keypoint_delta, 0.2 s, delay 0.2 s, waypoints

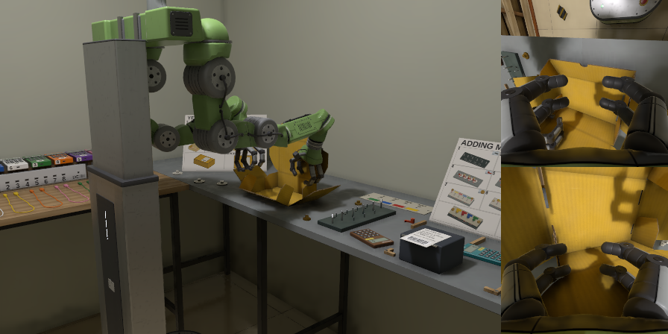R 200 433 1713, -22 93 31, -58 -37 73, 45, tips 18 -31 131, 18 30 131, -18 30 131, -18 -29 130. L 3 390 1700, 25 91 -32, -56 41 72, 45, tips 18 31 130, 18 -30 131, -18 -31 131, -18 31 131. Base. Camera 510, 0 22 98, 100 1 0

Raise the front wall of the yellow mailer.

R500509498498501498494496505t500500500i500500500m500500500r500489504 L471535515502497495497500502i500501500m500501500r500500500 B500500500
